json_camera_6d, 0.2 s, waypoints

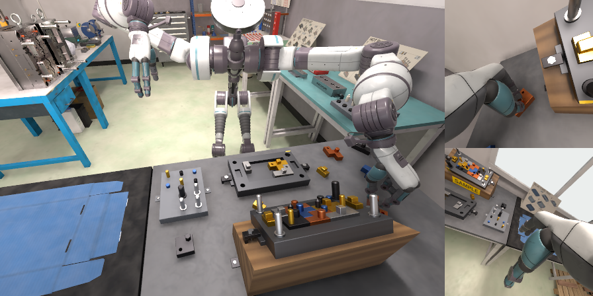R -267 -239 739, 1 77 64, 0 64 -77, 119, tips 21 -14 152, 30 130 154, 6 130 155. L 463 151 593, 2 77 63, -60 -50 63, 0, tips 21 -44 153, 24 -73 155, 9 -55 79. Base. Camera 573, -1 -77 -64
{"right": {"position": [-0.267, -0.239, 0.739], "rotation": [1.000, -0.005, -0.010, -0.004, 0.643, -0.766], "gripper": 0.119, "thumb": [0.021, -0.014, 0.152], "index": [0.030, 0.130, 0.154], "middle": [0.006, 0.130, 0.155]}, "left": {"position": [0.463, 0.151, 0.593], "rotation": [-0.802, 0.390, -0.453, -0.597, -0.500, 0.627], "gripper": 0.000, "thumb": [0.021, -0.044, 0.153], "index": [0.024, -0.073, 0.155], "middle": [0.009, -0.055, 0.079]}, "base": [0.000, 0.000, 0.000]}

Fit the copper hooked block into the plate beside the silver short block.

{"right": {"position": [-0.267, -0.239, 0.739], "rotation": [1.000, -0.005, -0.010, -0.004, 0.642, -0.766], "gripper": 0.119, "thumb": [0.021, -0.014, 0.152], "index": [0.030, 0.130, 0.154], "middle": [0.006, 0.130, 0.155]}, "left": {"position": [0.463, 0.148, 0.591], "rotation": [-0.802, 0.390, -0.453, -0.597, -0.499, 0.628], "gripper": 0.000, "thumb": [0.023, -0.066, 0.145], "index": [0.028, -0.050, 0.146], "middle": [0.009, -0.055, 0.079]}, "base": [0.000, 0.000, 0.000]}
